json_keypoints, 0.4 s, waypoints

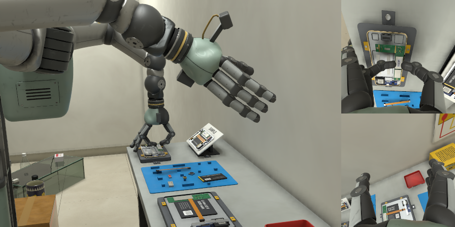R 441 -485 1189, 86 -9 -50, -29 -90 -33, 126, tips 0 -75 145, 23 74 147, 0 74 147, -23 74 147. L 437 255 878, 0 0 -100, 100 -10 0, 9, tips 0 15 129, 23 -94 136, 0 -12 131, -23 -86 141. Base. Camera 82 -1180 1298, 27 94 -20, 96 -28 -4
{"right": {"points": [337.6, -474.2, 1248.9, 461.8, -419.4, 1212.6, 419.9, -551.1, 1165.0], "thumb": [0.0, -75.3, 145.1], "index": [23.0, 73.6, 146.7], "middle": [0.0, 73.6, 146.7], "ring": [-23.0, 73.6, 146.7]}, "left": {"points": [436.8, 255.4, 997.7, 451.4, 253.4, 877.7, 422.6, 256.2, 877.7], "thumb": [0.0, 15.2, 129.3], "index": [23.0, -94.2, 136.4], "middle": [0.0, -11.5, 131.1], "ring": [-23.0, -86.1, 140.6]}, "base": [0.0, 0.0, 0.000]}

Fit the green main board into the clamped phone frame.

{"right": {"points": [337.4, -474.1, 1248.8, 461.6, -419.4, 1212.5, 419.7, -551.1, 1165.0]}, "left": {"points": [436.4, 254.1, 993.9, 446.5, 252.8, 873.9, 426.6, 254.7, 873.9], "thumb": [0.0, 11.8, 127.6], "index": [23.0, -94.7, 136.1], "middle": [0.0, -5.9, 128.3], "ring": [-23.0, -86.2, 140.5]}, "base": [0.0, 0.1, 0.000]}
